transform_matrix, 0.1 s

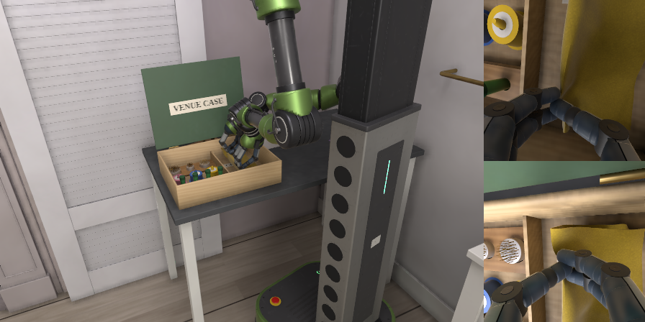R 456 129 67, 28 20 -94, -15 -96 -25, 0, tips 0 0 140, 12 1 144, -12 8 144. L 300 160 65, 18 21 -96, -18 -95 -24, 0, tips 0 -6 140, 12 -13 145, -12 -12 145. Base. Camera -668 861 715, 72 -51 -46, -60 -80 -4
right matrix: 0.947 -0.153 0.282 0.456 -0.213 -0.957 0.197 0.129 0.240 -0.246 -0.939 0.067; gripper: 0.000; thumb: 0.000 0.000 0.140; index: 0.012 0.001 0.144; middle: -0.012 0.008 0.144
left matrix: 0.967 -0.177 0.183 0.300 -0.215 -0.953 0.212 0.160 0.137 -0.244 -0.960 0.065; gripper: 0.000; thumb: 0.000 -0.006 0.140; index: 0.012 -0.013 0.145; middle: -0.012 -0.012 0.145
base: 0.000 0.000 0.000

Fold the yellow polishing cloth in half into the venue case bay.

right matrix: 0.946 -0.131 0.296 0.459 -0.214 -0.939 0.270 0.142 0.243 -0.319 -0.916 0.052; thumb: 0.000 0.018 0.129; index: 0.012 -0.017 0.134; middle: -0.012 -0.007 0.137
left matrix: 0.966 -0.163 0.200 0.302 -0.217 -0.934 0.285 0.173 0.140 -0.318 -0.938 0.051; thumb: 0.000 -0.023 0.128; index: 0.012 0.006 0.136; middle: -0.012 0.006 0.136
